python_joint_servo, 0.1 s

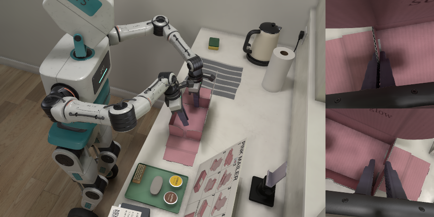R joints 108 16 -105 95 85 -72 69, 529 -13 103, 38 5 -92, 19 -98 3, 22. L joints 95 35 -102 84 89 -75 45, 564 195 16, 15 -1 -99, -7 -100 0, 3. Torso joints 388. Base. Camera 586 -985 1179, -12 68 -72, 98 21 4
right.servo_j([1.893, 0.271, -1.824, 1.650, 1.491, -1.262, 1.204])
right.gripper.move(0.022)
left.servo_j([1.655, 0.618, -1.785, 1.466, 1.550, -1.306, 0.785])
left.gripper.move(0.003)
torso.move(0.388)
base.move(0.000, 0.000, 0.000)

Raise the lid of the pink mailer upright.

right.servo_j([1.881, 0.261, -1.853, 1.645, 1.453, -1.267, 1.377])
left.servo_j([1.629, 0.610, -1.797, 1.448, 1.535, -1.277, 0.780])
left.gripper.move(0.004)
torso.move(0.386)
